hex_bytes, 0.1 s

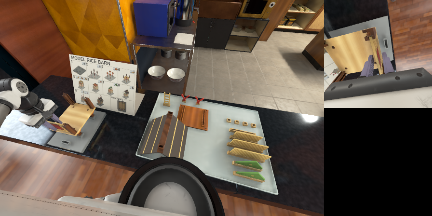R -486 505 294, 0 100 0, -22 0 -97, 24. Base. Head 8 52. Camera 650, 0 79 61, 100 0 0

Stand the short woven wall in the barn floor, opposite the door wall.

7FD8037DE800800800C6D800800800800800
